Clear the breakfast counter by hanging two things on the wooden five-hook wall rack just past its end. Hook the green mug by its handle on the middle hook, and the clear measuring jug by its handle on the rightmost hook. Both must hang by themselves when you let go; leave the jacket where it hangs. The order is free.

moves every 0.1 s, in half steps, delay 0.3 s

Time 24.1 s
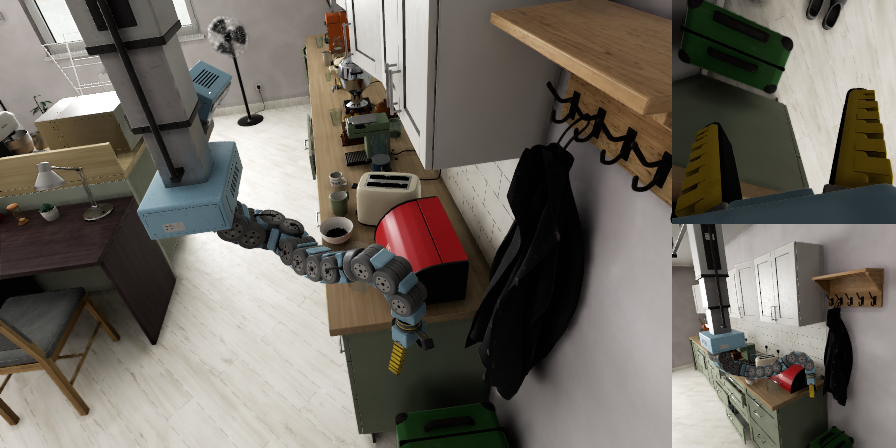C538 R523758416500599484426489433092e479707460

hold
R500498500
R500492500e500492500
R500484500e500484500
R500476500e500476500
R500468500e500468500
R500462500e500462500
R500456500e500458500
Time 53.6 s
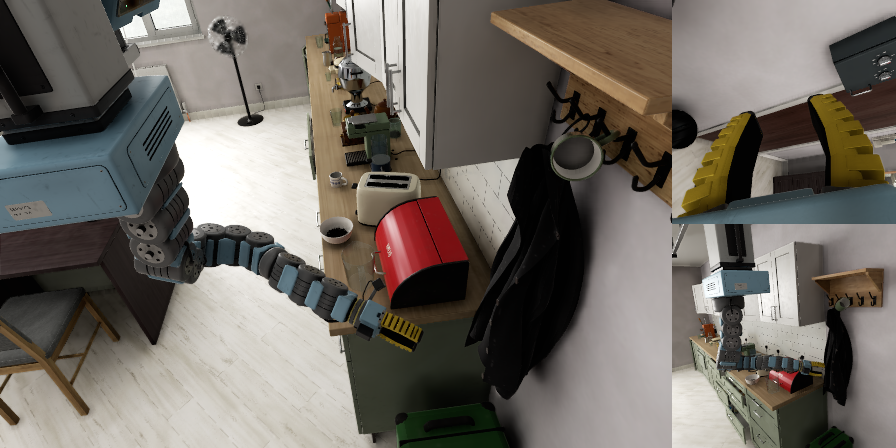C538 R522705392586528457512407464047e425685459

R457560508562532494500e485496505
R459556510562534492500e486500503
R462554512562534492500e488500500
R463550511558534493500e494496501
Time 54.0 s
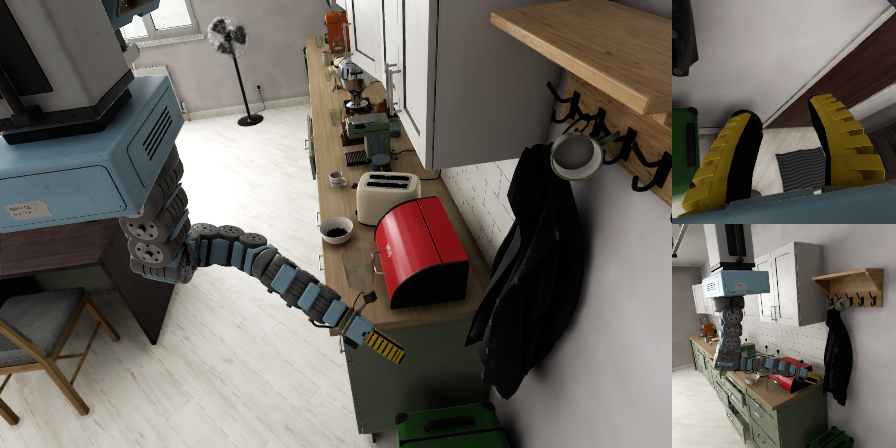C538 R513719394579543457495434425047e419686460

R465542509554532494500e494494499
R473534507546526495500e495500495
R481524506534520495500e497500496
R490512502518512497500e498500498
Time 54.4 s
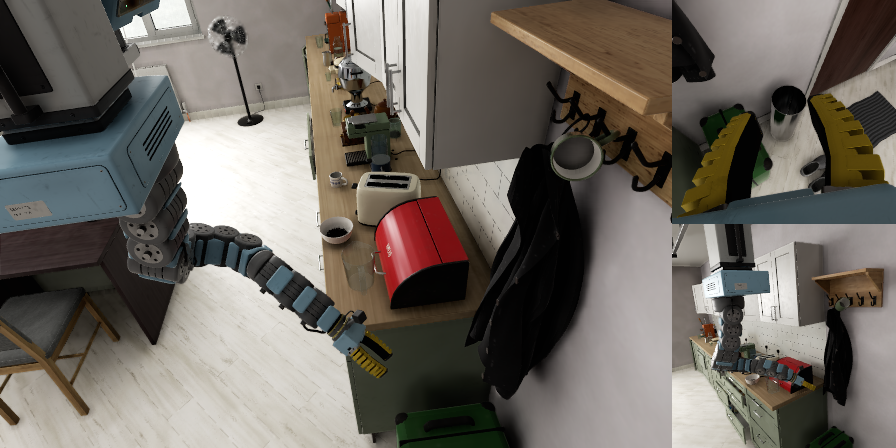C538 R504731396572557460470474408047e416687461

R496504501506504501500
R500500500
R500500502500500500500
hold
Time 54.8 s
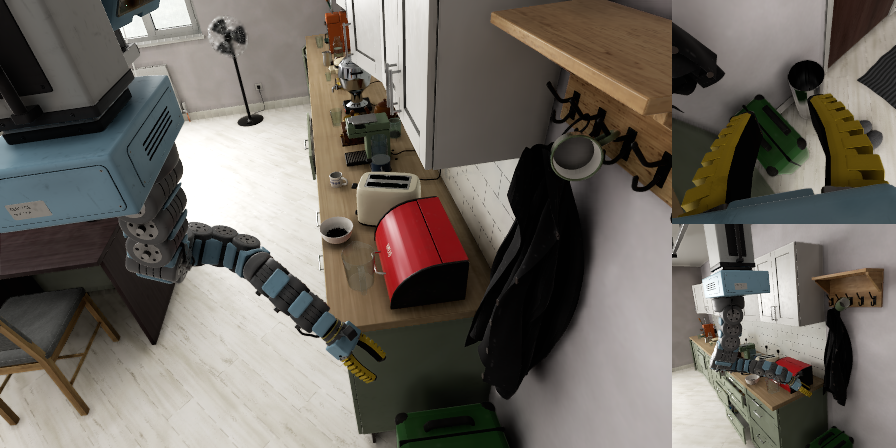C538 R499737398569564465455500411047e415687460

hold
B503500500
B509500500
B517500500
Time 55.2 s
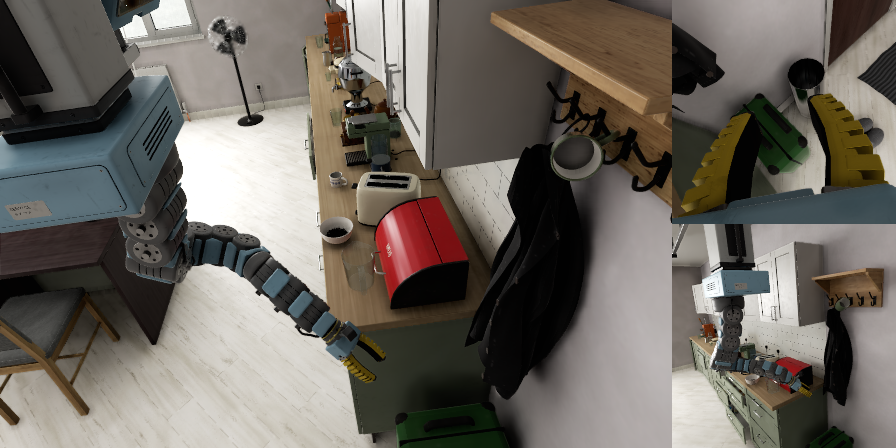C538 R499737398568564465455500411047e415686460

B525500500
B533500500
B540500499
B546500499
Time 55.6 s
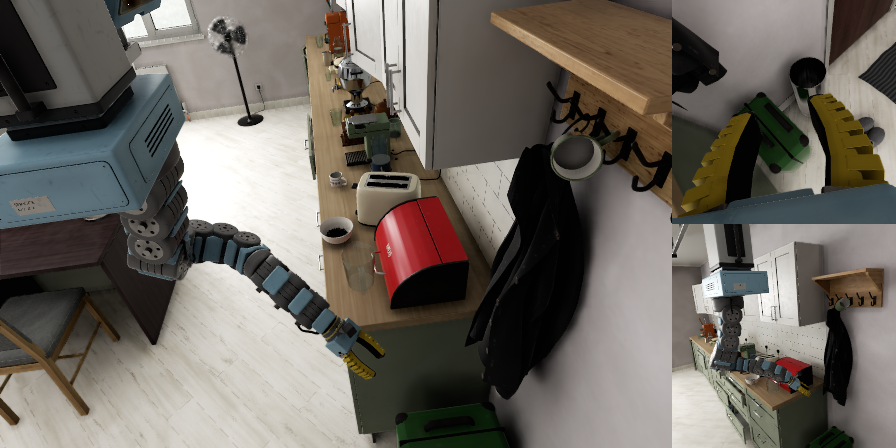C538 R499737401568564465455500411047e415686464

B551500500
B555500500
B560500499
B564500499
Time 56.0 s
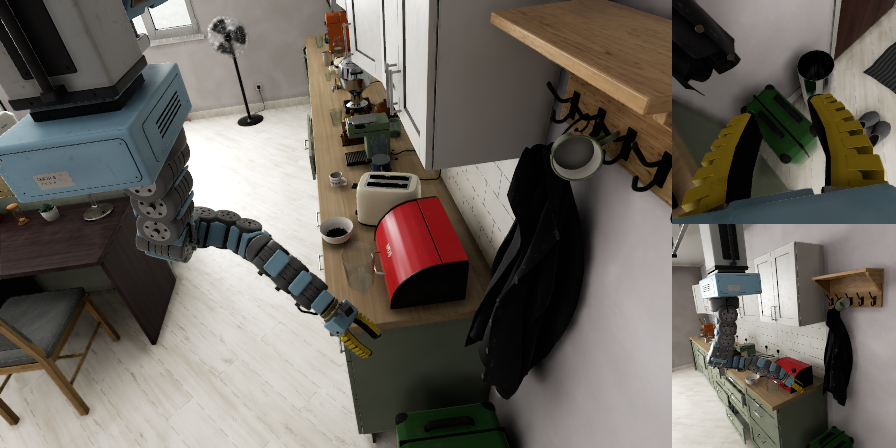C538 R498737418568564465455500411047e413686481

B567500500
B568500500
B569500499
B569500499
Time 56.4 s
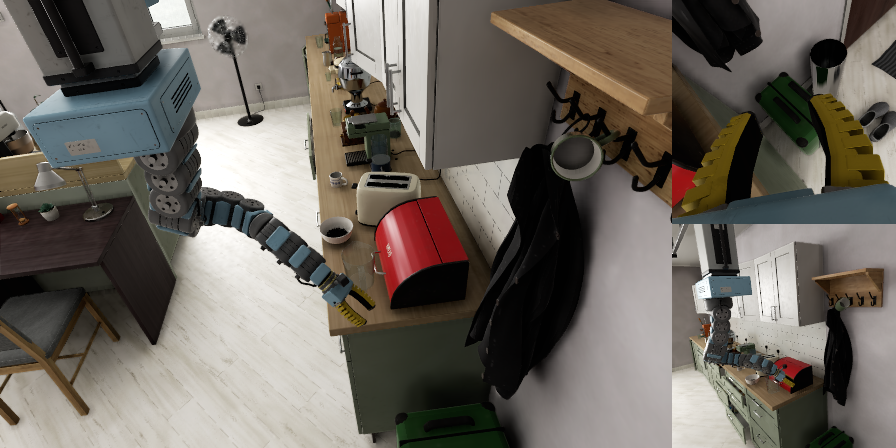C538 R495737444568564465455500411047e411686507

B570500500
B568500500
B565500499
B561500499
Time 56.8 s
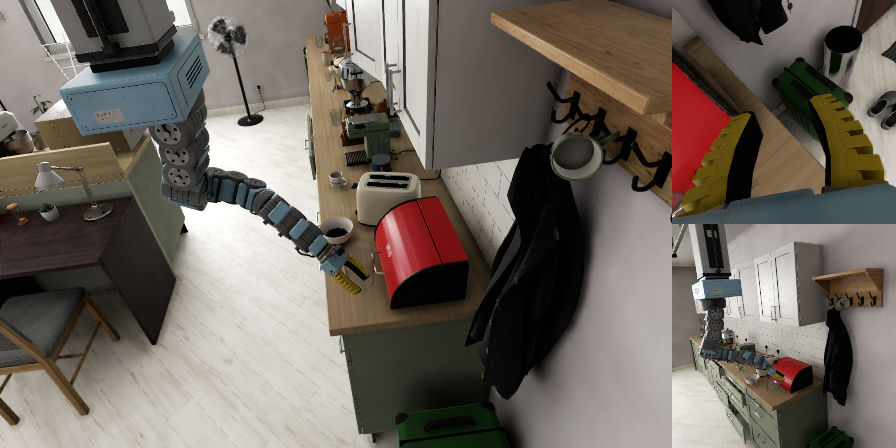C538 R493737475568564465454500411047e409686538

B558500499
B553500500
B547500500
B541500500
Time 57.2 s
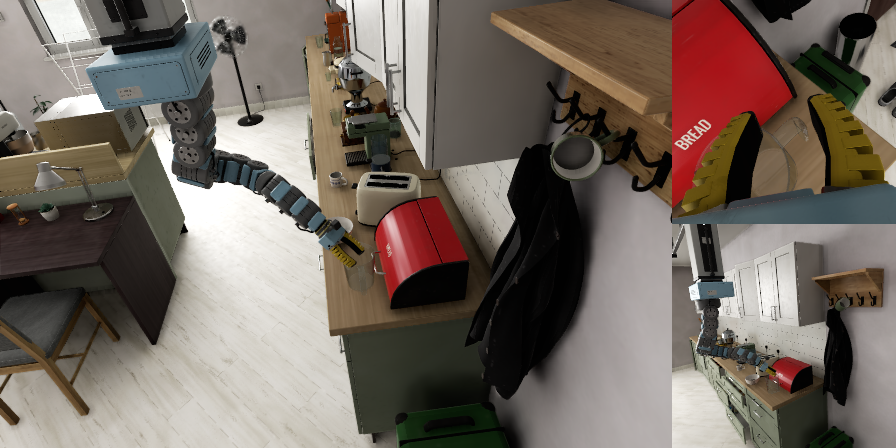C538 R490737504568564465454500411047e406686567

B535501500
B528501500
R500500498 B521500499
B513499499
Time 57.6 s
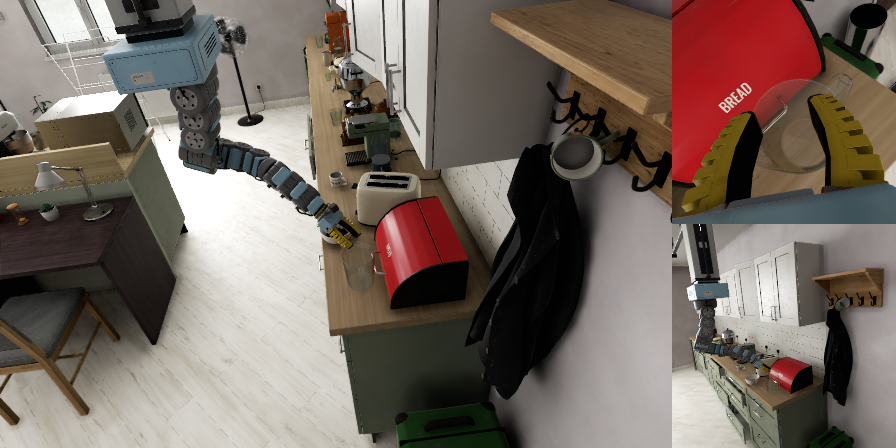C538 R489737525568564465454500411047e405686588

hold
hold
hold
hold
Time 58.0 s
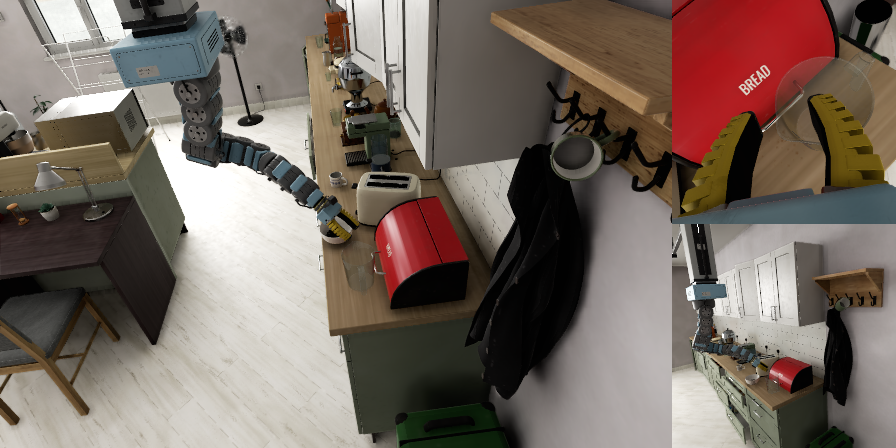C538 R488737535568564465454500411047e404686598

hold
R516520499e502534487
R530542496
R534554495500498500500
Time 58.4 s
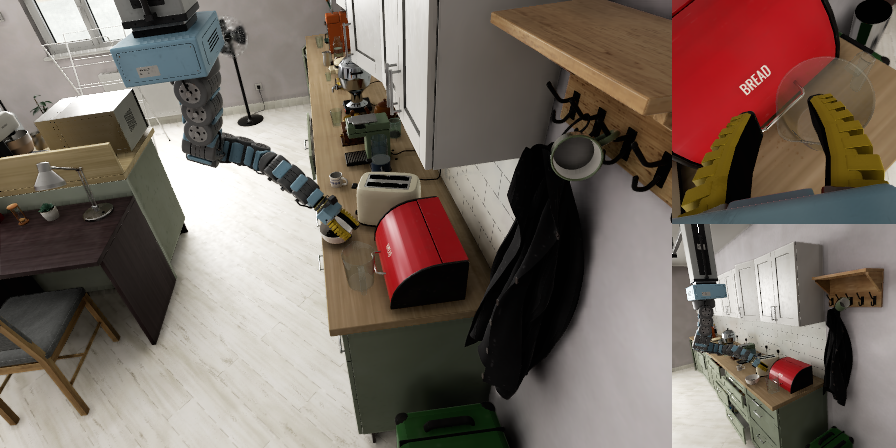C538 R488737535568564465454500411047e404686598

R532554496
R527550495e528528486
R521542492e522524486
R515536493e513526483
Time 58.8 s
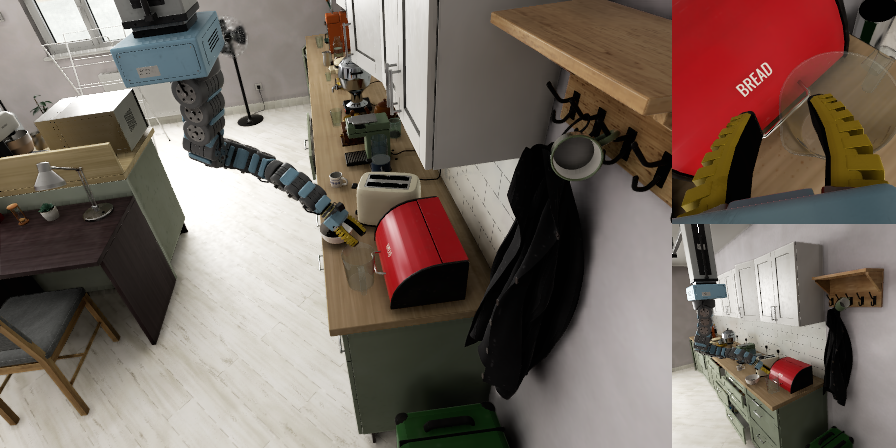C538 R494746534568564465454500411047e407694595

R513532493e509524484
R507518497e506514489
R501504496e501506494
Re502502498
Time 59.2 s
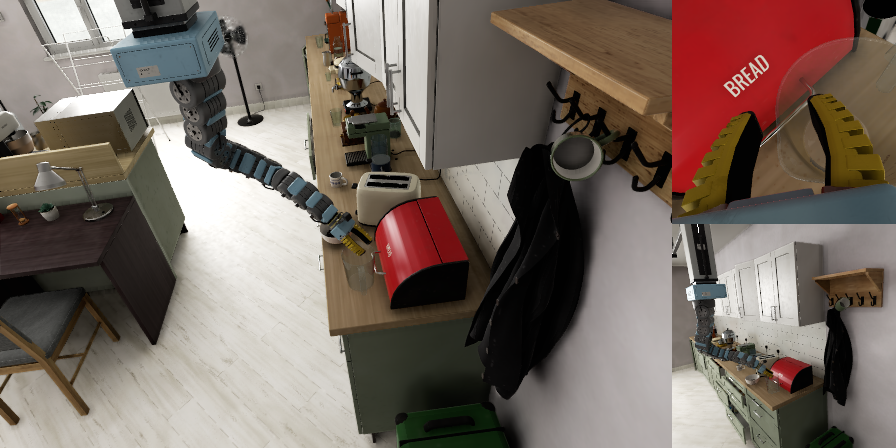C538 R499755533568564465455500411047e412701592

hold
hold
R500500500500500500460
R500500500500500500460
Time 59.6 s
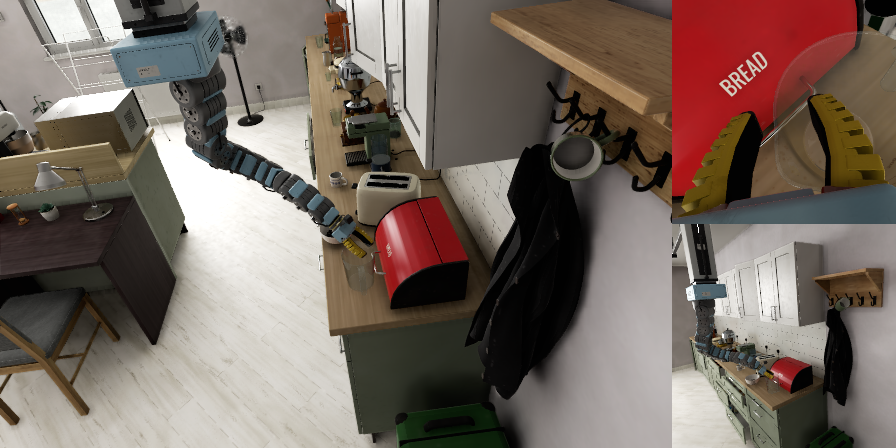C538 R499757532568564465455500411047e412702591

R500500500500500500460
R500500500500500500473
hold
hold
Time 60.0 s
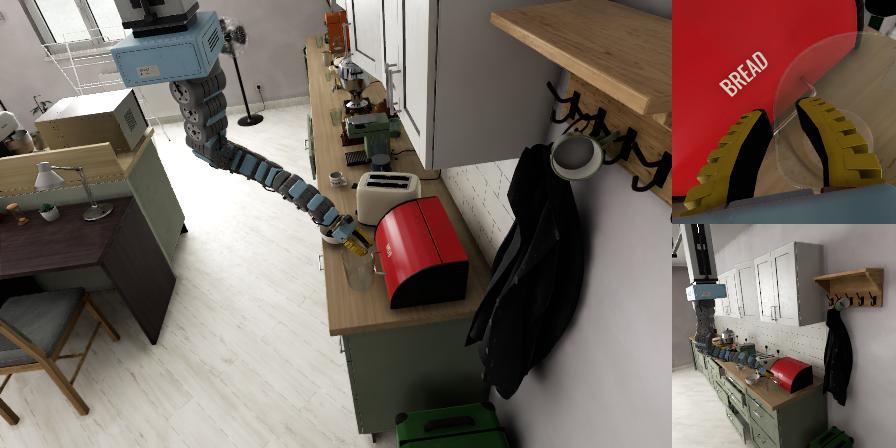C538 R499757532568564465455500411017e412702591

R500498498
R485482497
R471464496
R462456495
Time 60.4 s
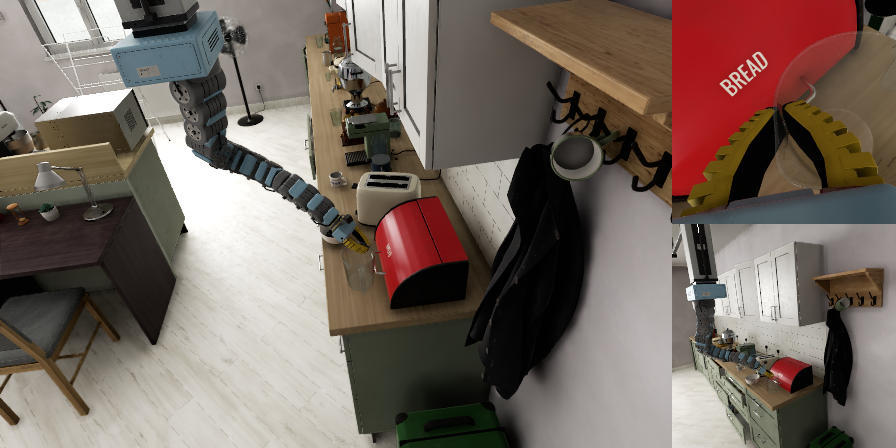C538 R499756532568564465455500411001e412702591

R462452491498498500500
R464444474494498501500
R471436457492498500500
R489426445489496498500e504486477
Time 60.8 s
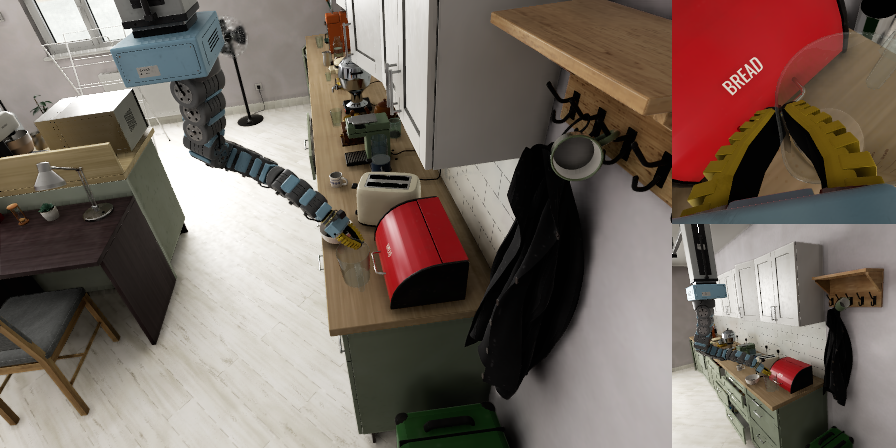C538 R492749531569564466455500411001e408699592

R509420439489494496500e524488469
R531418439488494492500e539496462
R544422445486492492500e546504454
R557426446485492495500e555506448
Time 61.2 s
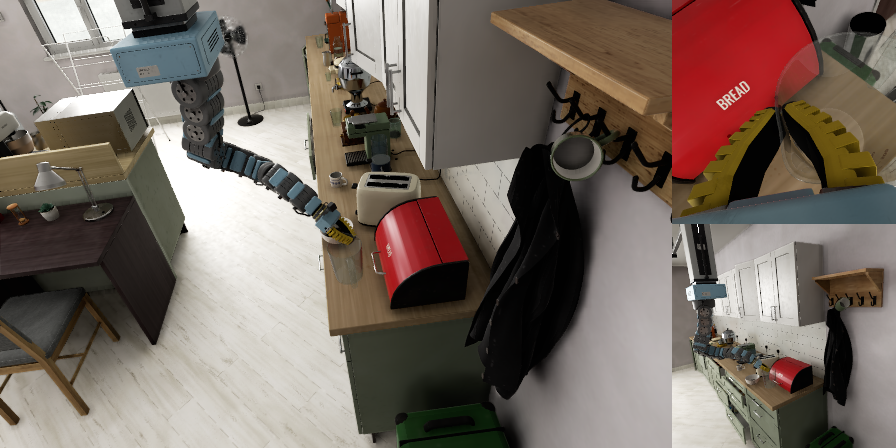C538 R488734521570562464458495410001e405695589

R563430445485492497500e562504443
R562436443484490499500
R567442444482488501500
R568448442483486505500
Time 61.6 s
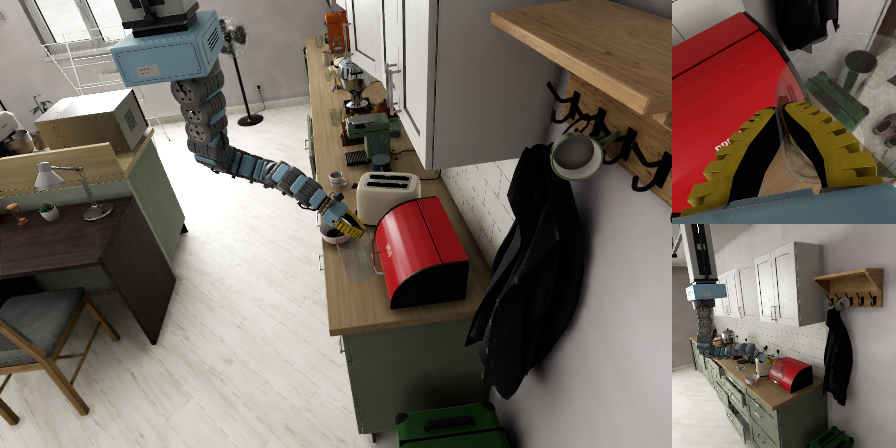C538 R498717509574555462462488408001e415695580

R572450441481484508500
R572456443478484510500
R570464454478484512500e560490419
R563470467484486511500e545492426
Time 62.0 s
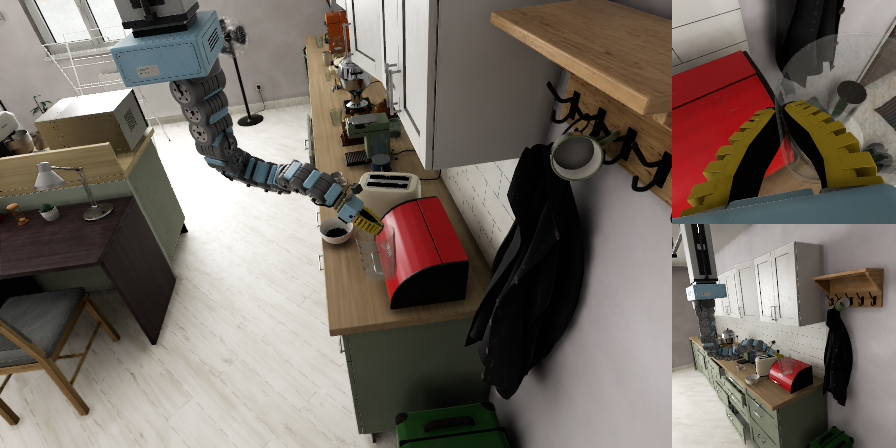C538 R513705496576553463472475407001e431694565

R547480481488488511500e532492447
R527492495493492505500
hold
hold
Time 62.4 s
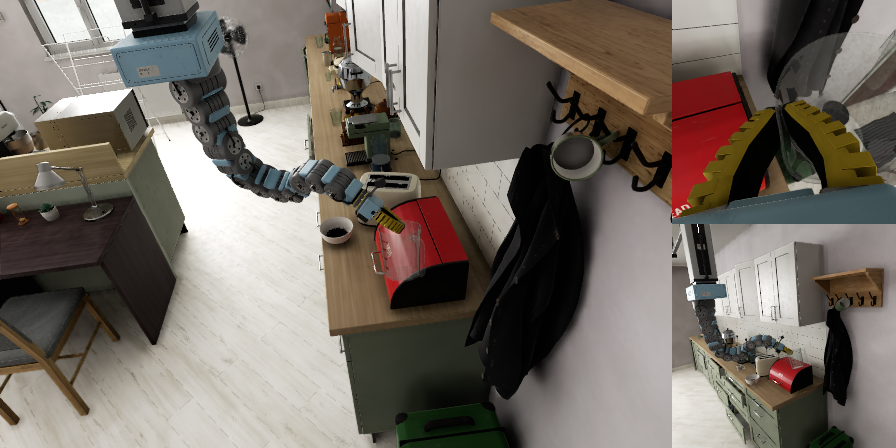C538 R528697486575555463485460409001e444691547

hold
B499500500
B494500500
R500498500498500500500 B486500500
B476500500
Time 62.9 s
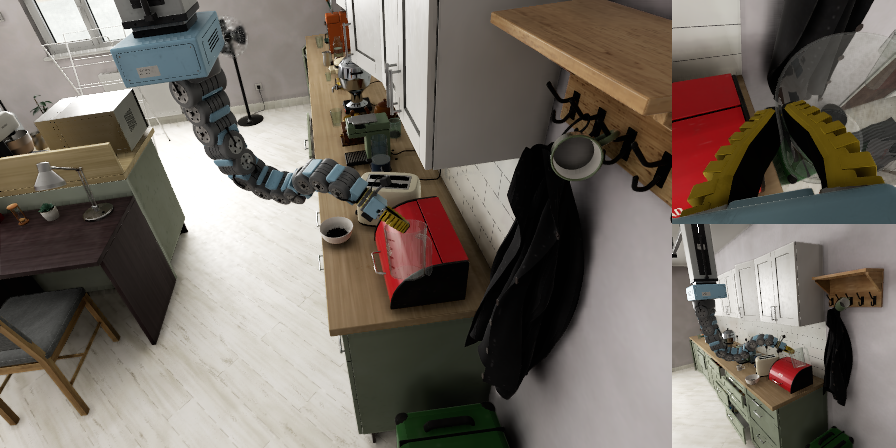C538 R530697486575555464487459410001e446691544

B465500500
B456500500
B450500500
B444500500
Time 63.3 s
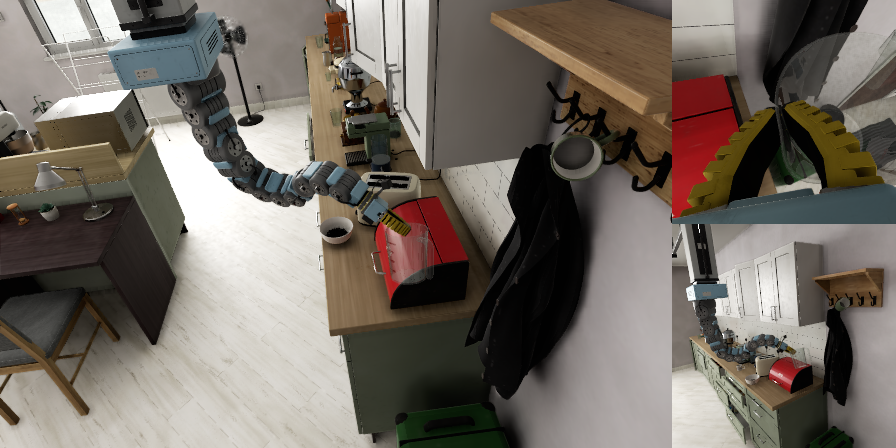C538 R530697480575555464487458410001e447691538

B439499500
B435499501
B434500501
B434500500
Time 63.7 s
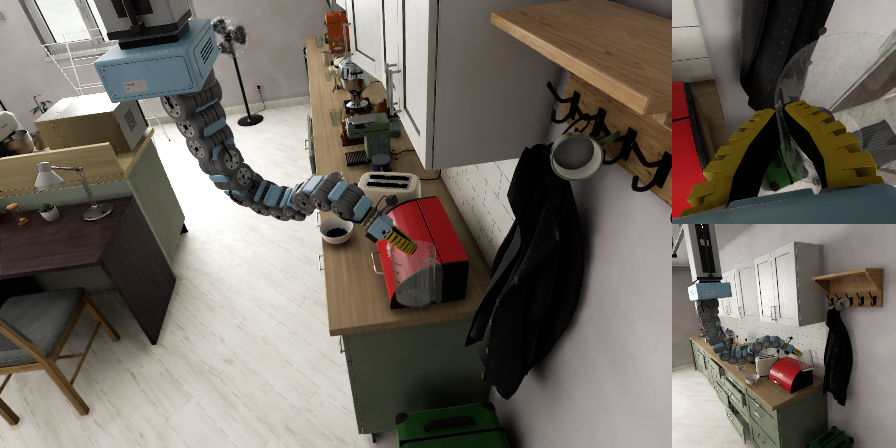C538 R532697459575555464487458410001e448691517

B436500500
B439500500
B444499500
B450499500
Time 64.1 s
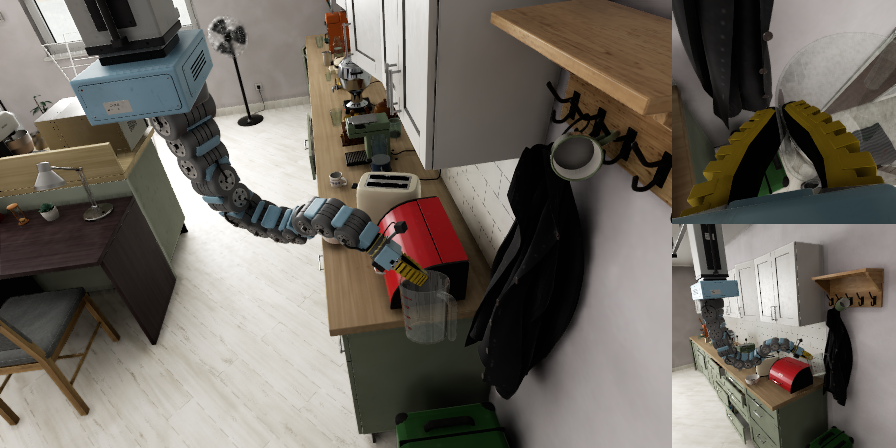C538 R534697429575555464488458410001e451691487

B458500500
R500500500 B466501500
B475500500
B485499500
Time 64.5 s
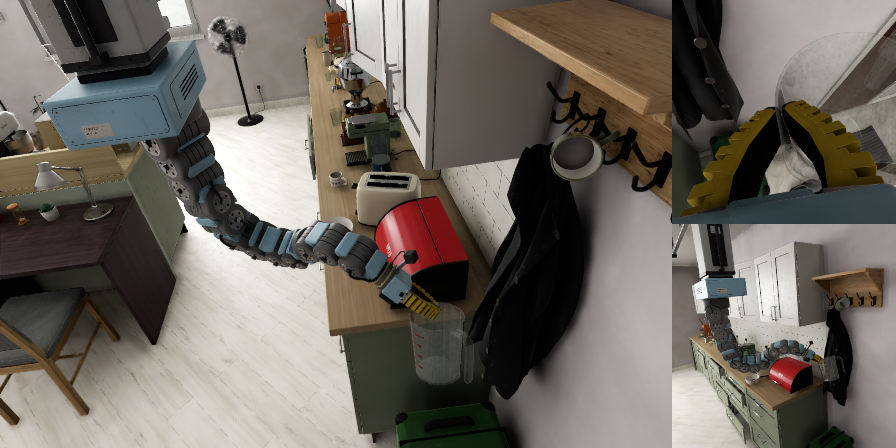C538 R537697404575555464488458410001e453691462

hold
hold
hold
hold
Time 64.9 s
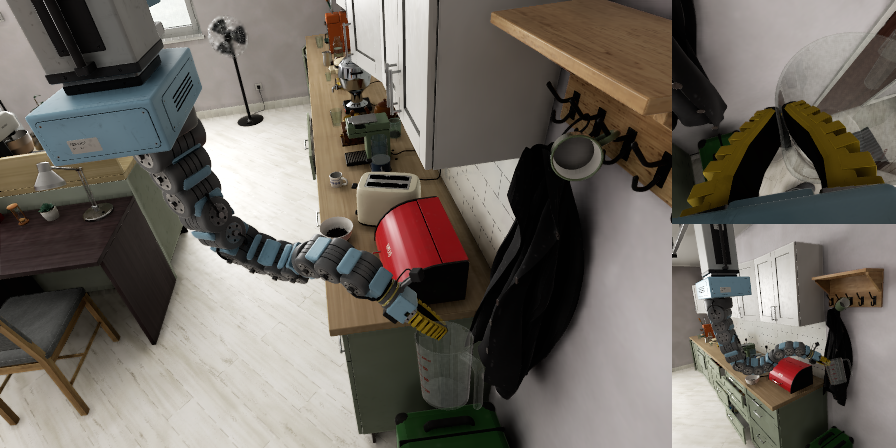C538 R538697392575555464488458410001e454691450

hold
R509472496492496502500
R519442494486492503500
R529418490482490503500
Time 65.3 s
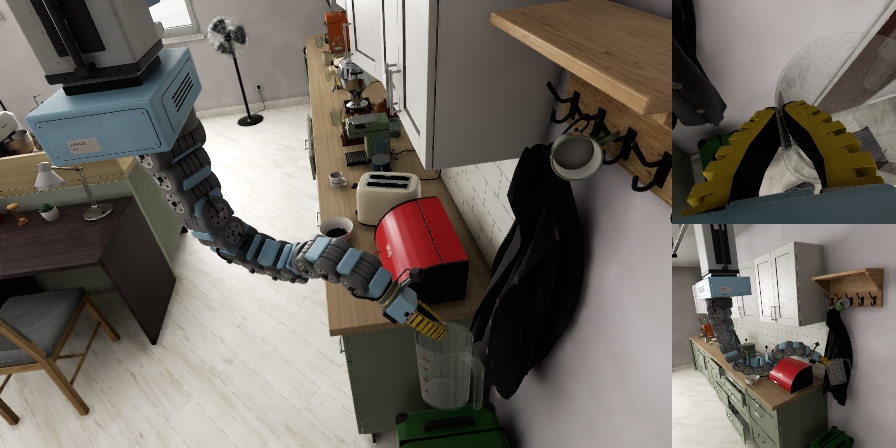C538 R538697392575555464488458410001e454691450

R532406488478488502500
R537396489476486503500
R537394489476486503500
R536394487476486503500e542442453
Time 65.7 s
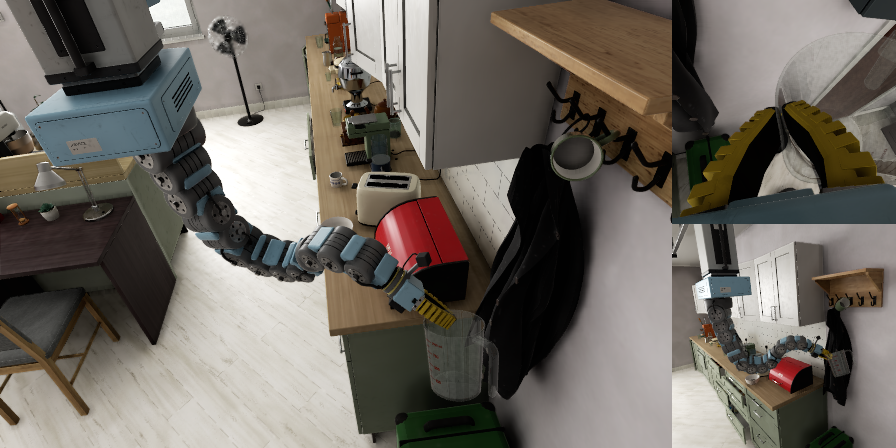C538 R542683391576553463494449414001e459686447

R535396489476486503500e539440452
R534392487476486503500
R532394488478486502500
R532392488476486503500
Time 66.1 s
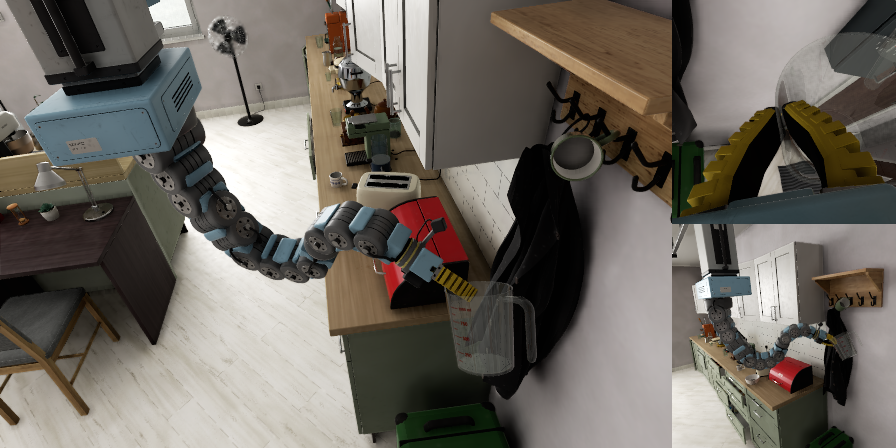C538 R550660388579548462504434425001e469673438

R533396490476488503500
R535394491476488503500
R531394490474486503500
R529396490476486503500
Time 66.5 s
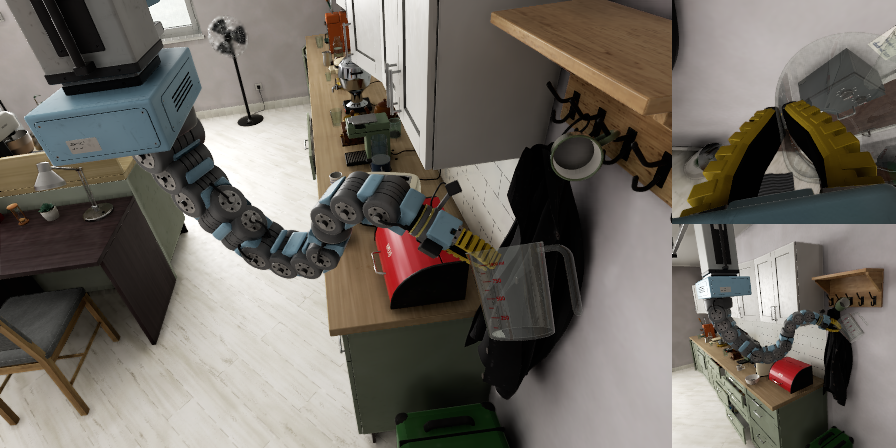C538 R558636385582544463514422439001e478658428

R529402490478488502500
R523420493482490501500
R515440495486494501500
R508470498
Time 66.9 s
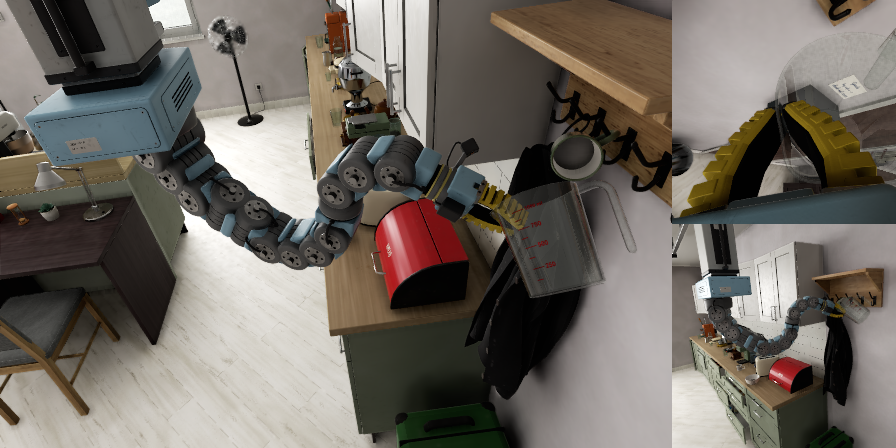C538 R565613383584540464522413455001e486639421

hold
R500502500
hold
R504498499
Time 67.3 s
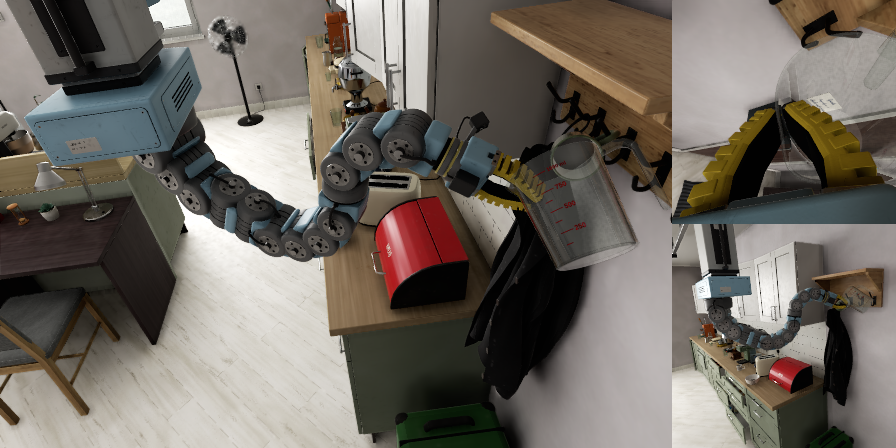C538 R568602382585538464524410463001e489628418

R522496500
R542494498
R553492498502502498500
R551492498
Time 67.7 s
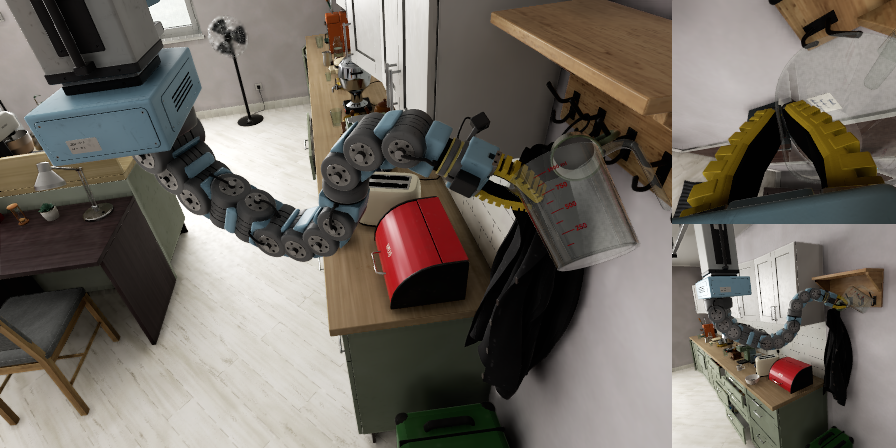C538 R569602382585538464524410463001e489628418

R538496495497498496500
R524506489493496497500
R514512487489494496500
R509514486489494496500
